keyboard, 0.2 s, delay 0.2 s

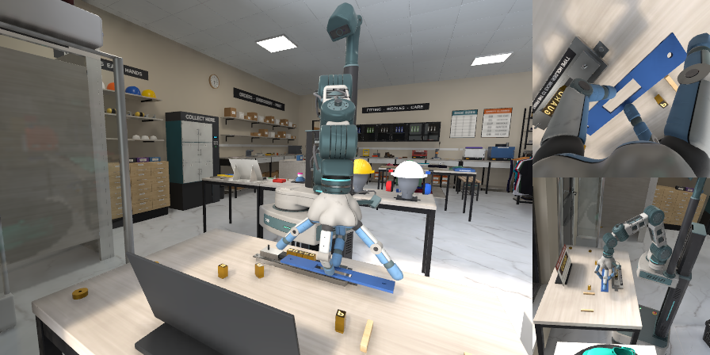R 144 251 512, 0 100 -1, -52 -1 -85, 25, tips 0 -25 155, 122 0 140, 0 20 154, -126 0 136. Base. Camera 324, 0 12 99, 100 -1 0

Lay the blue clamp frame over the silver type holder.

> a17 f4 w41 x15
